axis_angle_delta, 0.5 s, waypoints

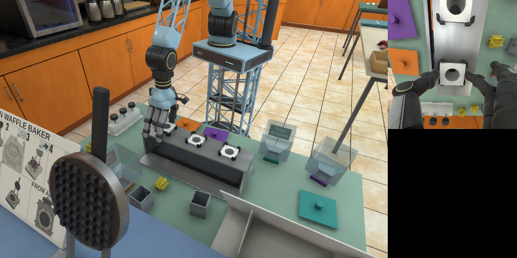R 648 197 169, 1 1 -100, 96 27 1, 56, tips 0 -41 176, 30 94 176, 0 38 178, -30 96 176. Camera 1123 800 732, -58 -54 -61, -69 72 2

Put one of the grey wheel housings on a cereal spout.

position: 0.0 -0.1 1.8; gripper: 6.9; thumb: 0.0 -0.6 0.0; index: 0.0 2.1 -1.2; middle: 0.0 0.7 0.0; ring: 0.0 2.1 -1.2
